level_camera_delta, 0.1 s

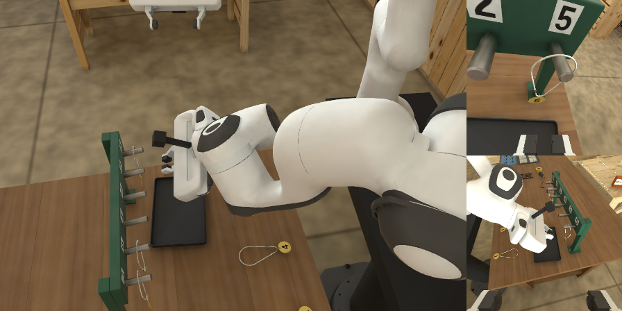R -128 492 819, -1 60 -80, -100 2 2, 80. L -149 712 600, -81 57 10, -6 -25 97, 13. Camera 856, 0 75 66, 100 0 0

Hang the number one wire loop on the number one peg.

R500500500 L547505508494503479500
